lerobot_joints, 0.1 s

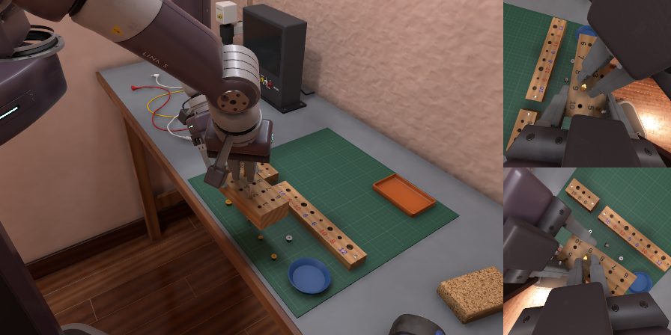R joints -45 57 31 42 29 42 -80, 407 265 145, -10 36 -93, 97 26 0, 15. L joints 37 32 47 105 -62 -37 -6, 385 282 119, 50 -30 -81, -51 -86 0, 59. Torso joints 870. Camera 617 -199 549, -31 73 -61, 92 39 1
{"right_j1.pos": -45.3, "right_j2.pos": 56.9, "right_j3.pos": 30.9, "right_j4.pos": 42.1, "right_j5.pos": 28.9, "right_j6.pos": 42.4, "right_j7.pos": -79.8, "right_grip.pos": 16, "left_j1.pos": 36.6, "left_j2.pos": 32.0, "left_j3.pos": 46.8, "left_j4.pos": 105.0, "left_j5.pos": -62.2, "left_j6.pos": -37.3, "left_j7.pos": -6.0, "left_grip.pos": 63, "t1.pos": 869.6}

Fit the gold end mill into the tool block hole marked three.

{"right_j1.pos": -45.3, "right_j2.pos": 57.7, "right_j3.pos": 30.8, "right_j4.pos": 41.6, "right_j5.pos": 29.0, "right_j6.pos": 42.1, "right_j7.pos": -80.0, "right_grip.pos": 16, "left_j1.pos": 36.7, "left_j2.pos": 32.0, "left_j3.pos": 46.8, "left_j4.pos": 105.1, "left_j5.pos": -62.3, "left_j6.pos": -37.5, "left_j7.pos": -6.0, "left_grip.pos": 53, "t1.pos": 869.7}
